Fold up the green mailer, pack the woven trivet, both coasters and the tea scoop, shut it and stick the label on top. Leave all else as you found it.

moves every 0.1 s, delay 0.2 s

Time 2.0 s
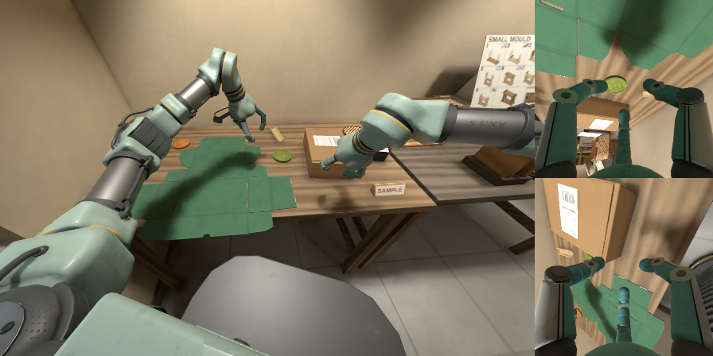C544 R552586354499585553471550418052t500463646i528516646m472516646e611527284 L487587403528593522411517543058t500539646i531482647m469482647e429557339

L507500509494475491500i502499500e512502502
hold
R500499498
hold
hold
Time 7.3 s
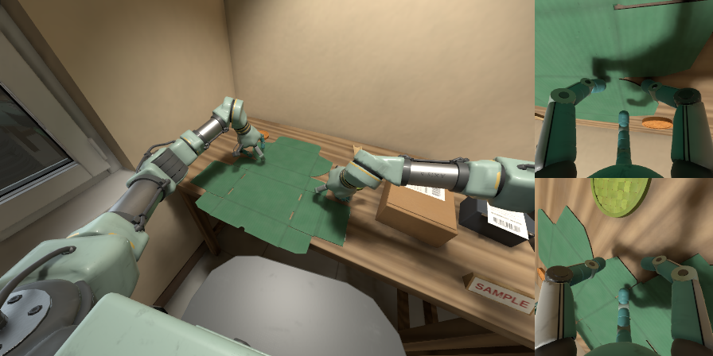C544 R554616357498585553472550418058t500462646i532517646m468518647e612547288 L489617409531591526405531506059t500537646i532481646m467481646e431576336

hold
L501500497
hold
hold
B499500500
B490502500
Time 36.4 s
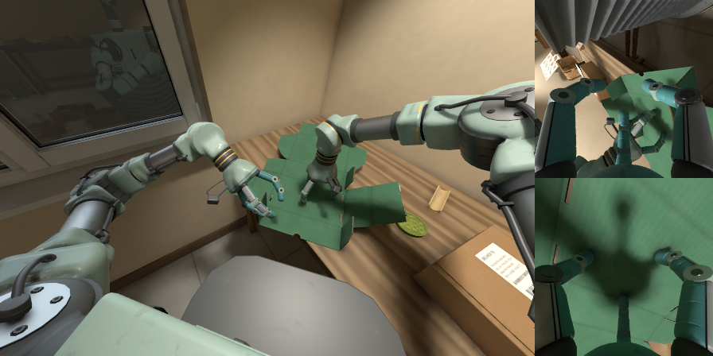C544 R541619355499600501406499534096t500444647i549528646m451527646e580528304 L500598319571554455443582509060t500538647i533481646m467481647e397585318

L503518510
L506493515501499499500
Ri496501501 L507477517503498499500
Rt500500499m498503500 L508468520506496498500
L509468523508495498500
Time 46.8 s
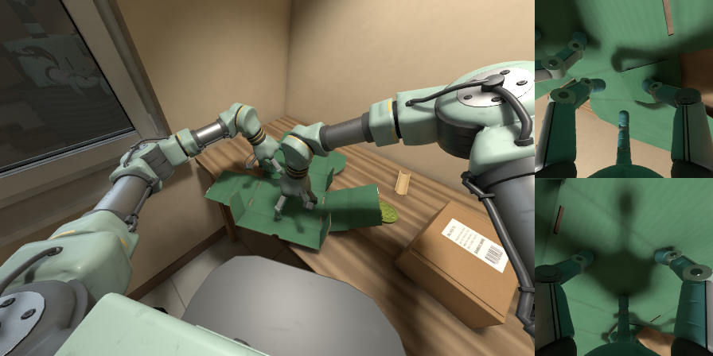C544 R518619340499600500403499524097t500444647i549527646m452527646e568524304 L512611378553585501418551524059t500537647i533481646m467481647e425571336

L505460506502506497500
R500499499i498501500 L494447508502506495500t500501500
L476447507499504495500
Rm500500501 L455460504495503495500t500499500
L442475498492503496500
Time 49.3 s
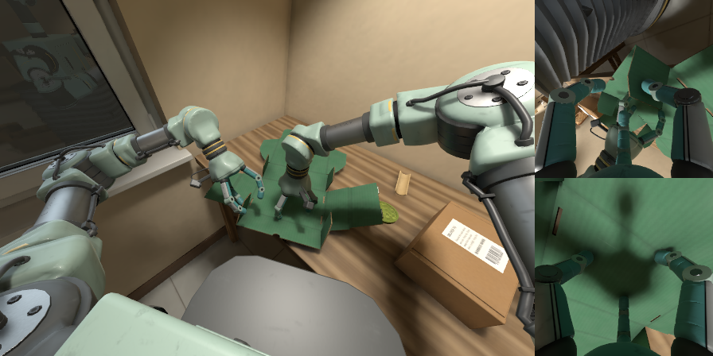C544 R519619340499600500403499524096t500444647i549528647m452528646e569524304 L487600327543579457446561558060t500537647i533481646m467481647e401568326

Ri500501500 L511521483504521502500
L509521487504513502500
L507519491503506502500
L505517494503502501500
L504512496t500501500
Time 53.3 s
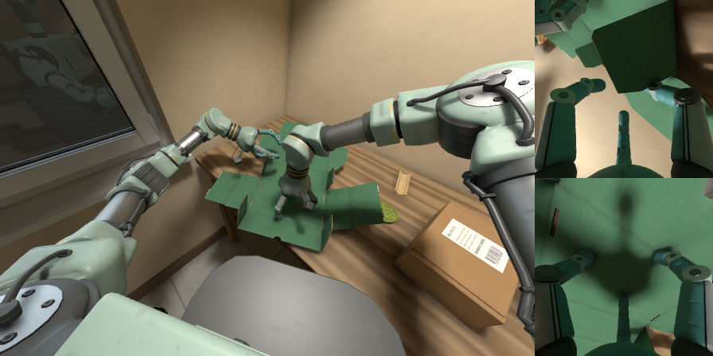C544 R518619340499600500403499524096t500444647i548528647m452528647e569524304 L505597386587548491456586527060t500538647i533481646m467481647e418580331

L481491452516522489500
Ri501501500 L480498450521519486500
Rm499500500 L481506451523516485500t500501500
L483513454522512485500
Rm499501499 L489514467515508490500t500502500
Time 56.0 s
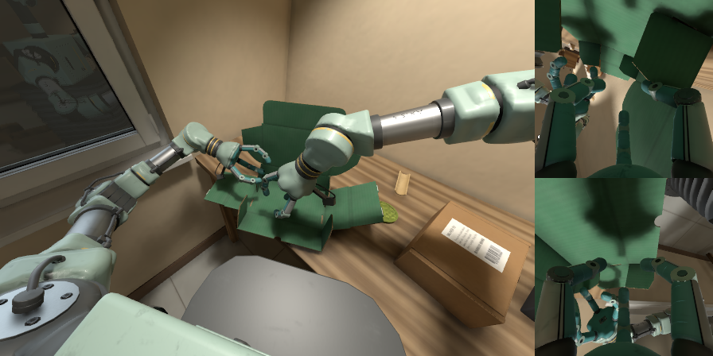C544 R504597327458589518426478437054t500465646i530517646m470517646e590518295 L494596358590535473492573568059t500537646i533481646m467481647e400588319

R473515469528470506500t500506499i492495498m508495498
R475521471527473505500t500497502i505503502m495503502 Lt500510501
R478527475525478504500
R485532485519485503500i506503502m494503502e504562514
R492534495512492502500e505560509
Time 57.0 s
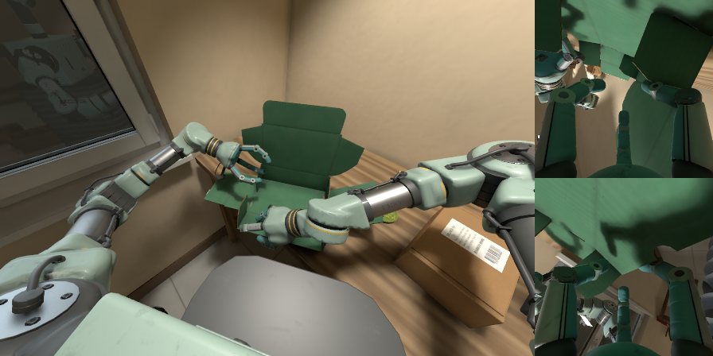C544 R491614319437571533467514407048t500468646i528516646m472516646e594548301 L494595358590535473492573568059t500537646i533481646m467481647e400588319

R502479505496497502500e502472496
R503475509493496503500
R505476512491496503500i499500500 Lt500509501
R505477515492497503500
R505479517493497503500i497499499
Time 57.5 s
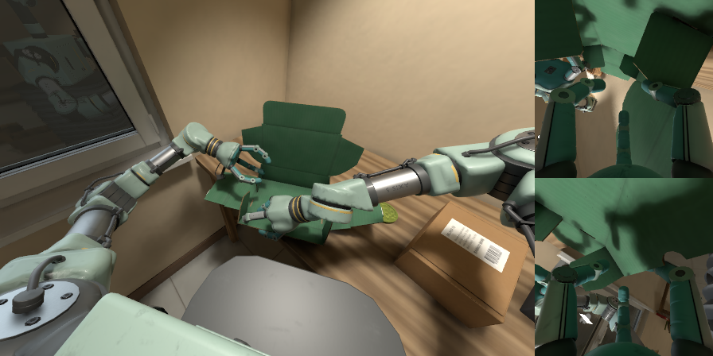C544 R492607322435571525471506405050t500468646i531517647m472516646e595537299 L494596358590535473492573568060t500537647i533481646m467481647e400588319

R506481520i495498499e491468495
R506482523497499502500
R507486524i493495498
R507490525i493493498 L501506499498499500500t500506500i499500500m501500500
R506494519i492492497 L500507498501501498500t500503500
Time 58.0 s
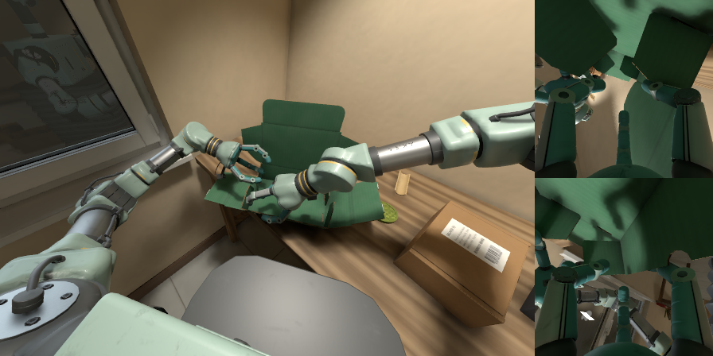C544 R495600331432571518473499404052t500468646i532521648m472516646e593526297 L494595358590535473492572568060t500538647i533481646m467481647e400588319

R504496512i492491497 L499508496506502494500t500502500i499501500m501501500
R502498505i492490497 L497508495511504492500t500498500i497502499m503502499
R501499502 L496508494514504490500t500495499i492505498m508505498
Ri494491498 L496508494514504490500t500492498i488507497m512507497
L497507495514504490500t500503501i501499501m499499501
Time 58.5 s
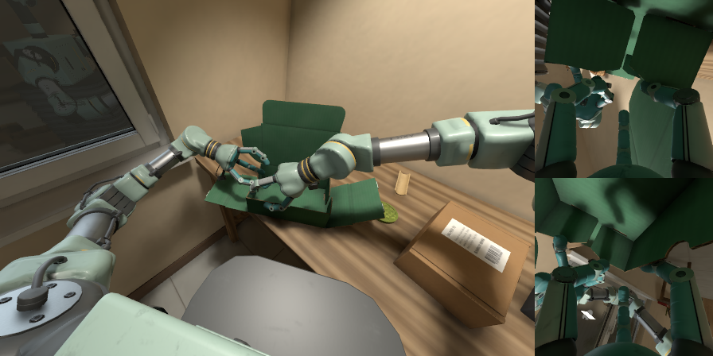C544 R496598336432571518473498404049t500468646i528517646m472516646e595530297 L493597357591531474501564577051t500532646i530483646m471483646e399591316

L499504496512503492500t500506502
Ri499498500 Lt500506502i512497503m493496502
Ri500499500 Li514497503
Ri501500500 L501504499i516498503
Ri502500500 Li517499502
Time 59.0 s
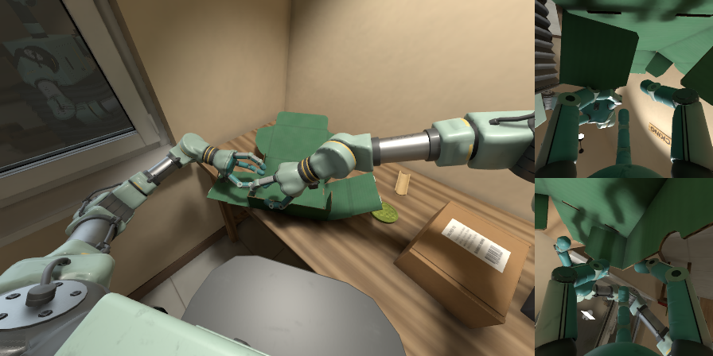C544 R496598337432571518473499404045t500468646i524512645m472516646e595530297 L492598356593525474510552585050t500535647i520480645m470483647e398594314

Ri502500500 Li518501502
Ri503500501 Li518503502
Ri503500501 Li518504501
Ri503501501 Li519505501
Li519506501
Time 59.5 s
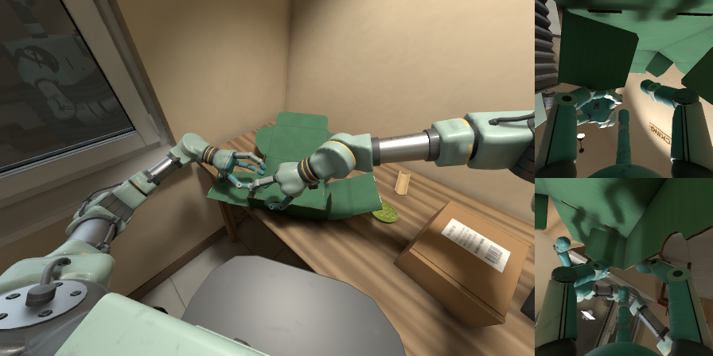C544 R496598337432571518473498404047t500468646i526515646m472516646e595530297 L492598356593525473510553584054t500535647i525476646m470482647e398594314

Ri502500500 Li519507501
Ri502500500 Li519509501
hold
Li520510500
R501499503500498500500i499500500 L502506502504500499500i520511500
R502499510500495500500 L503505506506501499500i520511500
R503499514500494500500 L504506510509501498500i520512500
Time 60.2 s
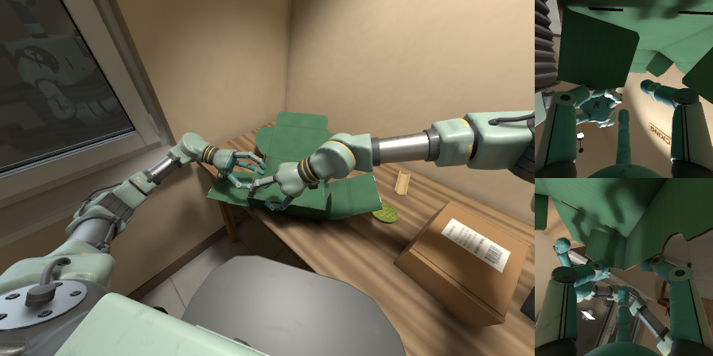C544 R496598337432571518473499404049t500468646i529516647m472516646e595531297 L492597356593525473510553584055t500535647i527477647m470482647e398593314

R503499514 L505507511510501498500i521512500
R503499510 L504507508508501498500i522512499
hold
R501492498 L502507501504500499500
R501483493499501498500
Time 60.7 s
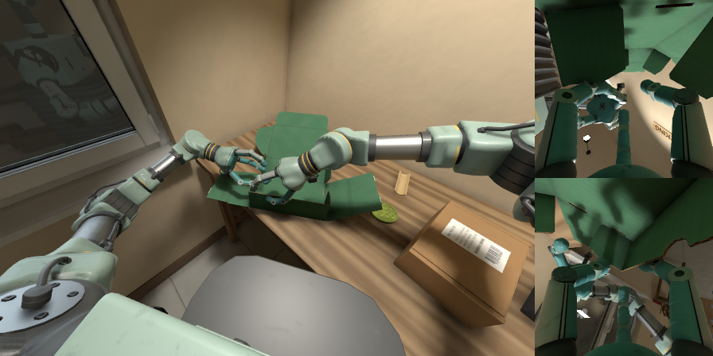C544 R497599342431571514479498402049t500468646i528516647m472516646e595537298 L493597359593525473514546588054t500535647i530483647m470482647e401593317

R503474491498501496500
R506470491497502493500t500499500i501500500m499501500
R515476497493505487500t500496500i503502500m497502500 Li521510499
R527487506488510479500t500499500i501501500m499501500
R537497513484515472500t500494500i505503500m495503500
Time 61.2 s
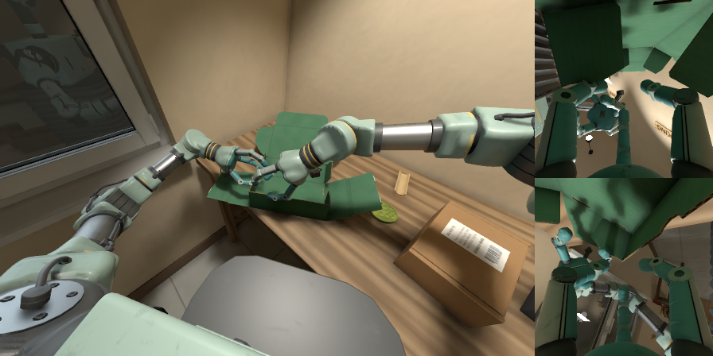C544 R498590340435575513477497403050t500468646i529516647m472516646e594526296 L493597359593525472514545588054t500535647i530483647m470482647e401593317

R542502517484517469500t500498500i501501500m499501500
R541507519485519468500t500493500i505503500m494503500
R538515522487522469500
R530528523490522472500
R521542522493520478500i502501500
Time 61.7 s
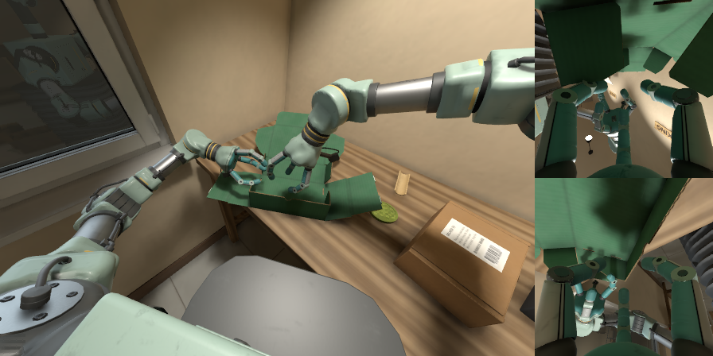C544 R515591346473596505453491412061t500461647i533519647m467519647e578512298 L493597360593525472514545588054t500535647i530483647m470482647e401593317

R512552517496514486500
R506557509498508493500
R503551503
R501539500
R500524499501500500500
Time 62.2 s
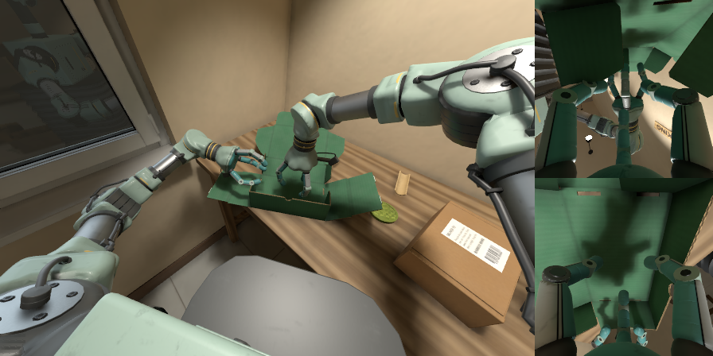C544 R523611353499600499432498426067t500459646i535520647m464520647e565523305 L494597359593525472514545588054t500535647i530482647m470482647e401593317

R500511499
hold
L501508501i521509499
Rm500501500
hold
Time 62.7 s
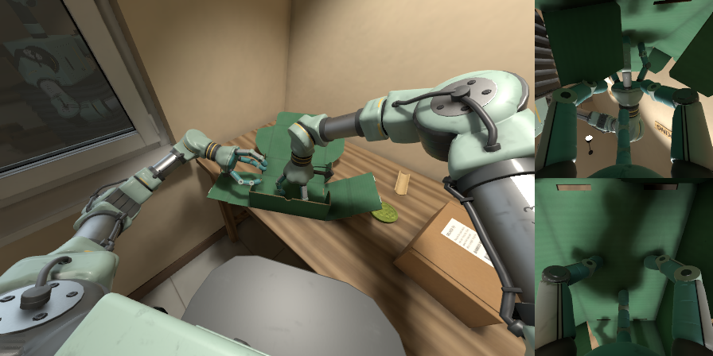C544 R523619353499600499432499427067t500459646i536520646m464520646e564527307 L493597360593525473514545588055t500535647i531483647m470482647e401593317

L501503498
Ri500501500 L500495494
L498487490t500501500i521508499m499500500
Rt500500501 L496482489i519506499
Rm500500501 L496478490t500502500i515500499m498499500
L495475494i509498500
L498474504496495504500i502497500
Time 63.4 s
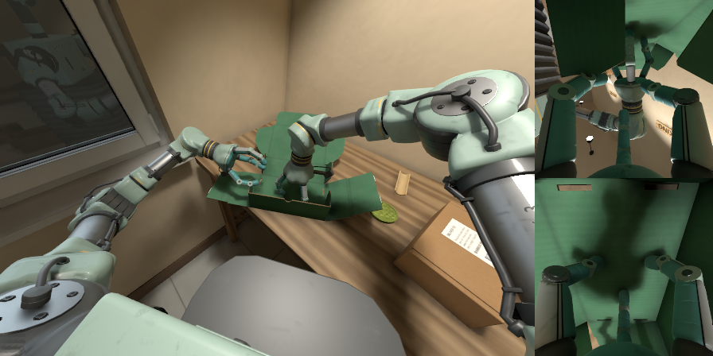C544 R523619353499600499432499427067t500459646i536521646m464521646e564526306 L492592356593526473514544589063t500536647i546490646m469482647e398591315

L502477514487487511500i495497501
L505482523479480517500i485494501
Rt500499500 L507484528475476519500i484495500e506477515
Ri500500501 L508486532475474518500e510479516
L509488536475471516500i493498500
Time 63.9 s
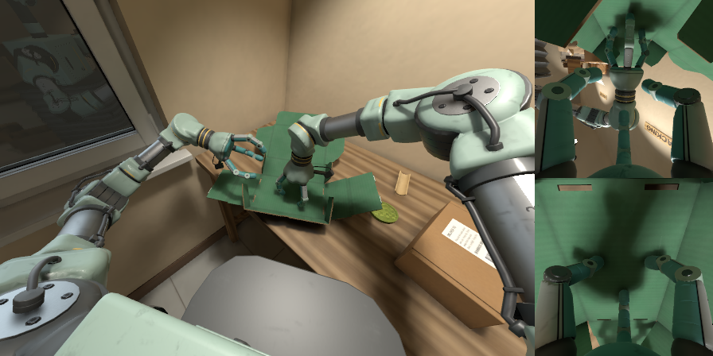C544 R523619353499600500432499427067t500459647i536521646m464521647e565526306 L492584361592534483493558581064t500537647i542484647m468482647e397583319

L512491542477471513500i497499500
Ri500500501 L516494548479472511500
L521496553481476509500
L525499555484479507500
L521500544489485505500
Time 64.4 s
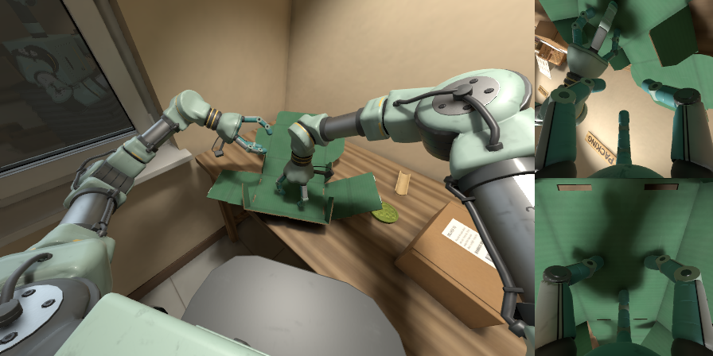C544 R523618353499600499432499427067t500459647i536521647m464520647e565526306 L497580380586551504453575545059t500537647i533481647m468482647e406574328

L513500525495491503500
hold
Rt500499500i501500500
Rm500500499
L500499498500500500500
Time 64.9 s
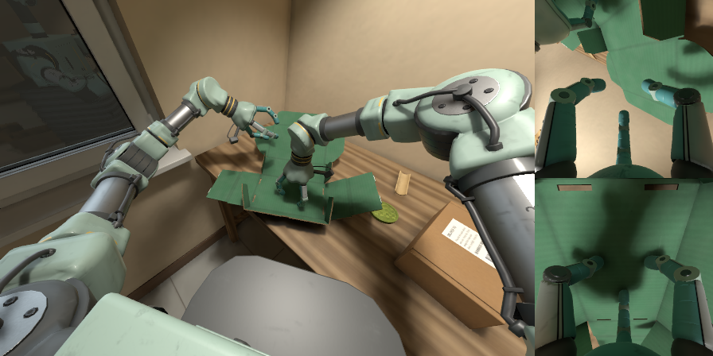C544 R523618353499600499432499427067t500459647i536521647m464521647e564526306 L503581394581557511442577527059t500537647i533481647m468482647e416570333

hold
L502502501500500499500
L508515508501500497500
L512531514501500494500
L509545511499501490500
L503548503498502489500
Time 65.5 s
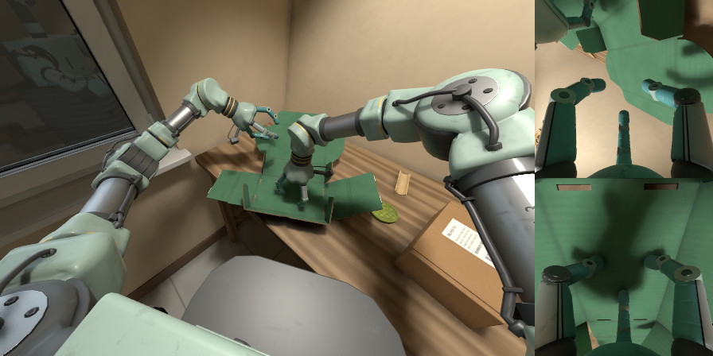C544 R523619353500600499432499427067t500458646i536520646m464521646e564526306 L504583396583555512444578527059t500537647i533481647m468482647e418573333

L497537493498502492500
Rm500500501 L496519485497503496500
L495498478492507501500
L495484472489513502500
L491480464495520500500
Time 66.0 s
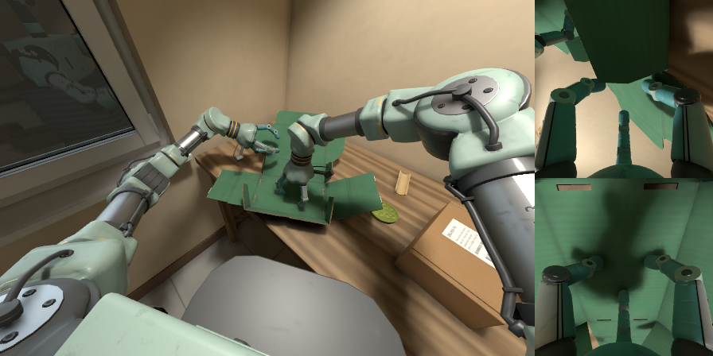C544 R523619353500600499432499427067t500458646i536520646m464520646e564526306 L505599395589546507454585526059t500537647i533481647m468482647e418583330

L488483456506523495500
L484490450517523490500
L484497447523520487500
Ri500501501 L484506448525516486500
Rt500500501m499500500 L487512453523513487500t500501500
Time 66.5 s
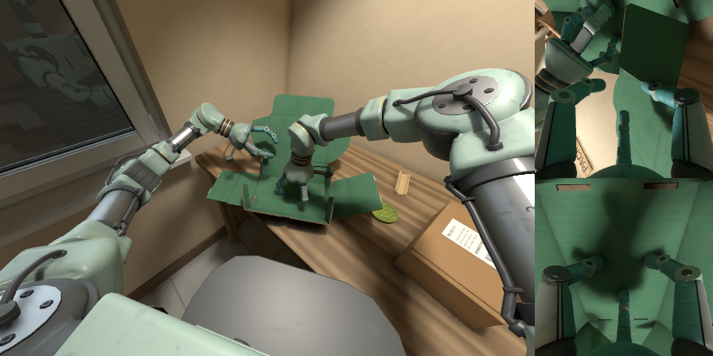C544 R523619353499600499432499426067t500459646i536520646m465521647e564526306 L500593377589542483468585542059t500537647i533481647m468482647e410583327

Ri499501501 L492513467516508491500t500502500
L497511482
hold
hold
Ri499501500 Lt500505501
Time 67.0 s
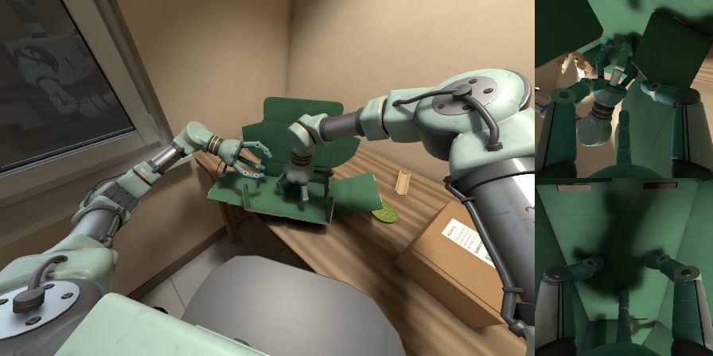C544 R523618353500600499432499426067t500459647i536520647m464521647e565526306 L495596363592534481487573567058t500535646i533481647m468482647e401590318

Rt500499500
Lt500506501
R500500498t500500499i498501500m501499500
R500487497500499502500 L501504498t500507501
R499472496500498503500t500503500i496499500m504498500
R498456494501497504500t500510498i488492497m512493497 Lt500508501
R494450489502495507500t500516496i481488494m519489494 Lt500509501
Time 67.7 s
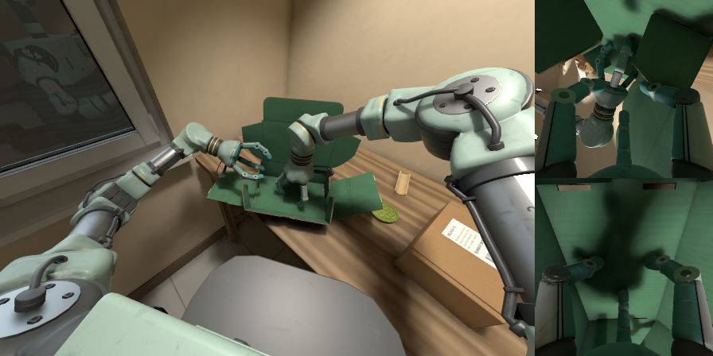C544 R523615352498600499433498426065t500460646i534521647m465520647e565524305 L495596363592534480487573567057t500535646i533481647m468482647e401589318

R485452477504490514500t500502500i498498500m502499500
R476457466507485521500t500504500i495497499m505497499 Lt500509501
R470460457509482526500t500495502i508504503m492505503
R468466454511481528500t500498501i504502502m496503502
R465481453514481529500 Lt500509502
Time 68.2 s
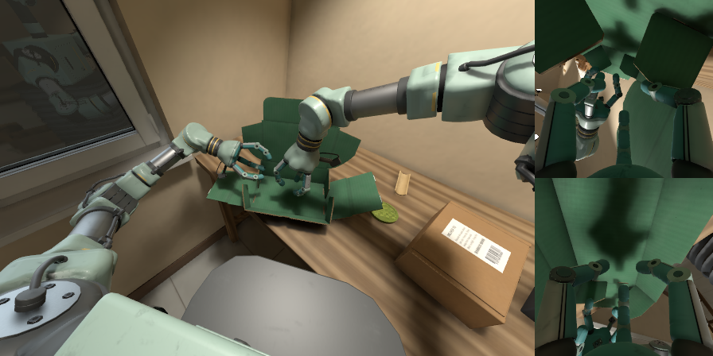C544 R515596343476597505447491416042t500469645i524514645m476514644e580513297 L495596363592534480487573568058t500536646i533481647m468482647e401589318

R462500454516481530500i500500501m500500501
R463517457517482529500t500503500i495497499m505497499
R467526465515484525500t500499501i500499500m500499500
R478533479510490517500t500501500i501501500m499500500 Lt500509501
R489534494505495509500
